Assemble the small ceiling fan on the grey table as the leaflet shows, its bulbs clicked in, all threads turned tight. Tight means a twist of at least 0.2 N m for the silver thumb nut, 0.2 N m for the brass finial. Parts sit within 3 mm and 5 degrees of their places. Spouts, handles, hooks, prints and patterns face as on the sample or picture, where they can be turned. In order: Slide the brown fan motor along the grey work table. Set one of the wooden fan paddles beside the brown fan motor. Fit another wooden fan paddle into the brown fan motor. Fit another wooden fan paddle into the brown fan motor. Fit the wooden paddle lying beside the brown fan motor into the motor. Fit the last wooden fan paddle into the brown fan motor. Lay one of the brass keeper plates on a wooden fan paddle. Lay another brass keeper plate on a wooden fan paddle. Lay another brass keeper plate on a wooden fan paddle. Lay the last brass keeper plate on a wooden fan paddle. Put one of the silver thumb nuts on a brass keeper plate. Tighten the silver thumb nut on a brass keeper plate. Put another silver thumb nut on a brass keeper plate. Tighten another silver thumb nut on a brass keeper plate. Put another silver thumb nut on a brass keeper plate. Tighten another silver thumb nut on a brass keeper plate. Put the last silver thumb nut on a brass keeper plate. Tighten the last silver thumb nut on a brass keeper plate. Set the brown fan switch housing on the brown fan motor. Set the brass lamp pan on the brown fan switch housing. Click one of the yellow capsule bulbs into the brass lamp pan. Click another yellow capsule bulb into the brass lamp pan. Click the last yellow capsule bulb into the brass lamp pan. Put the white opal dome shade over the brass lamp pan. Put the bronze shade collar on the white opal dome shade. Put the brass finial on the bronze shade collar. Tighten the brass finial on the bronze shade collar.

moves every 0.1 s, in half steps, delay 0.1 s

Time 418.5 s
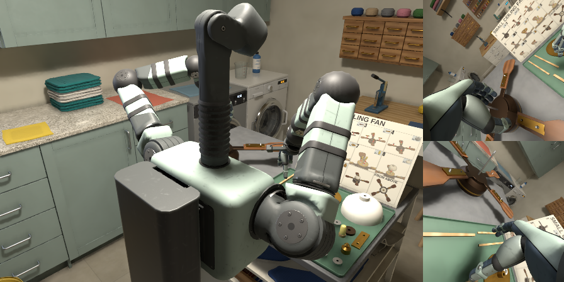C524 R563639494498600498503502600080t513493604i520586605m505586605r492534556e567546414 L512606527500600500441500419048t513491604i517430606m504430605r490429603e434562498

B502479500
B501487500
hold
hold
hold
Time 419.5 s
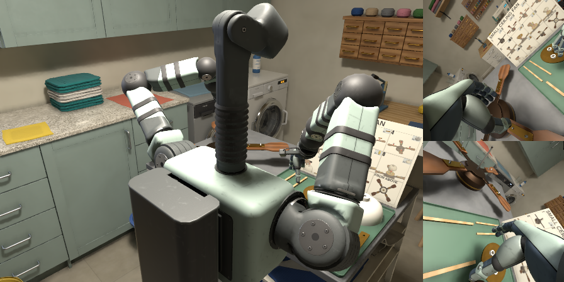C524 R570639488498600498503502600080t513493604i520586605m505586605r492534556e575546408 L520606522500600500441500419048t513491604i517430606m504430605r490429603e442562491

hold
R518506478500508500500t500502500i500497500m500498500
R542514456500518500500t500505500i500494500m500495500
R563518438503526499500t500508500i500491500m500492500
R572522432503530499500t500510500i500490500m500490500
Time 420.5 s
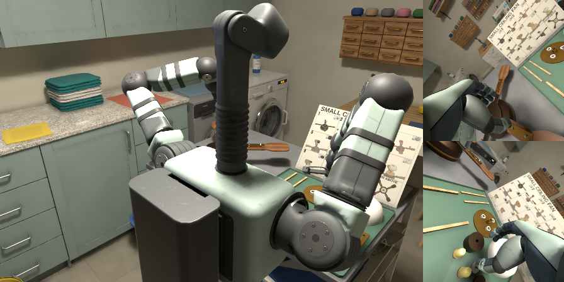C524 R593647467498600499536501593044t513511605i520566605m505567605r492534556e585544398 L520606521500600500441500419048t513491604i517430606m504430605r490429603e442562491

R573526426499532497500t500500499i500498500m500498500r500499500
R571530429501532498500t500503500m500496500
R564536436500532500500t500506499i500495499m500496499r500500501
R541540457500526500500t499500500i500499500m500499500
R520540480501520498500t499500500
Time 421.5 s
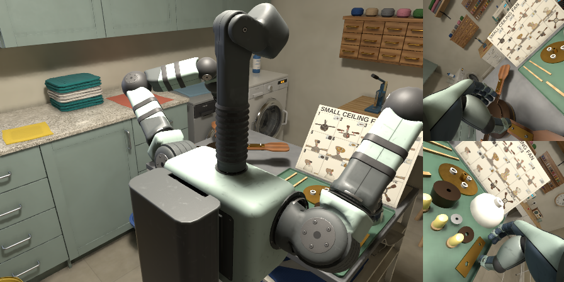C524 R615661446500600500569500573034t512516604i520562605m505562605r492534556e595550396 L520606522500600500441500419048t513491604i517430606m504430605r490429603e441562491

R499520497
R499540494
R499546494
R499540494500498500500
R498530496
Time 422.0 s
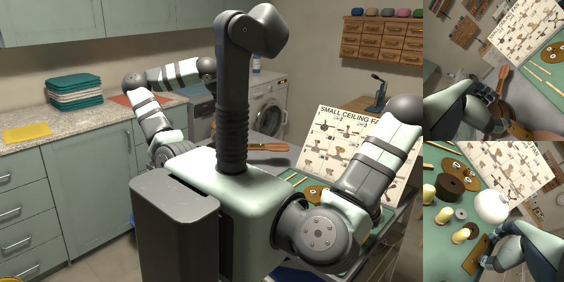C524 R615668446500600500569500573034t512516604i520562605m505562605r492534556e597555399 L520606522500600500441500419048t513491604i517430606m504430605r490429603e442562491

R498522496
R499512497
hold
hold
Rt501500501i500500501
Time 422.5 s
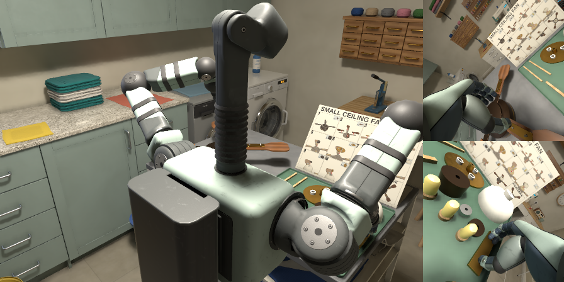C524 R614672446501600500568499573034t512516604i520562605m505562605r492534556e599558401 L519606521500600500441500419048t513491604i517430606m504430605r490429603e442562491

R499510494499502502500m500501501
R496508495499508502500
R494506494500516500500
R492506495500526500500i500501500
R489506495499534502500
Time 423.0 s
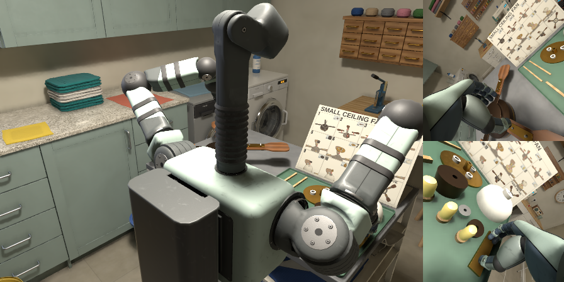C524 R614671446501600501572499569033t512517605i520562606m505563605r492534556e597558403 L520606521500600500441500419048t513491604i517430606m504430605r490429603e442562491

R484506495499538502500i500501500
R480504494499538502500t504498500
R480504494499536502500t505497500
R483504494499532502500t504496501
R487504494501522503500t504495501
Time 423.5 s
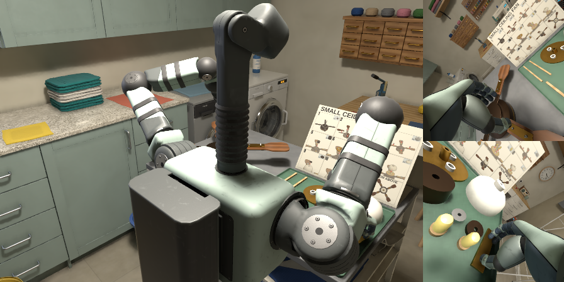C524 R611672445501600500590499544032t511519604i520564606m505563605r492534556e589559412 L520606522500600500441500419048t513491604i517430606m504430605r490429603e442562491

Rt504494501
Ri500498500
Rt504493501
R495504497t504492500i500499499
R486504496499504502500m500500499
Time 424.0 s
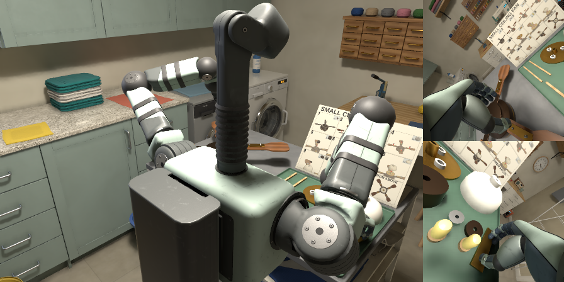C524 R610671445501600500594499535031t513519604i520563606m505563605r492534556e587560413 L520606521500600500441500419048t513491604i517430606m504430605r490429603e442562491

R477504495499506502500t503492500
R473504495499510502500t502492501m500501500
R473502495500514500500t501491501
R472502492500516500500i500501501
R475502491500514500500t500492501
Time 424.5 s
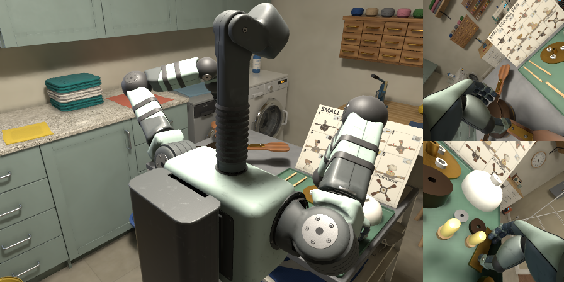C524 R606672445500600500596500529033t514517604i520562605m505563605r492534556e583560416 L520606521500600500441500419048t513491604i517430606m504430605r490429603e442562491

R484502492
Rt499493501
hold
hold
R487504494502492501500t498494500
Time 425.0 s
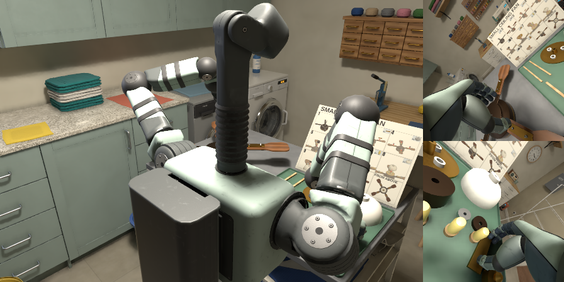C524 R603671444501600500597499523036t514515605i520563606m505563605r492534556e581560417 L520606521500600500441500419048t513491604i517430606m504430605r490429603e442562491

R477504492500484500500
R465504488499490502500t498494500e506508502
R461504487499502502500t498493500e508516505
R461504487500512500500e507520511
R460504489500516500500e502524515
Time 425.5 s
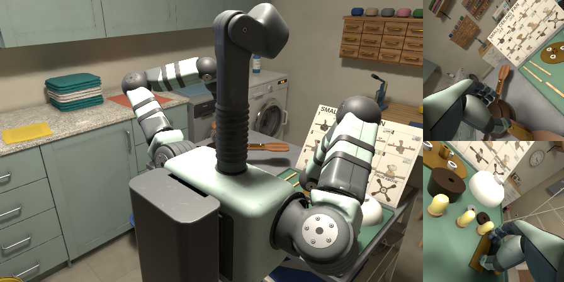C524 R598671442501600500596499527034t513517604i520563606m505563605r492534556e582561417 L520606521500600500441500419048t513491604i517430606m504430605r490429603e442562491

R459504490499518502500i500499499e503526514
R462504493499520502500t499492501e503526514
R477504495e501520510
hold
R495504497i500501501
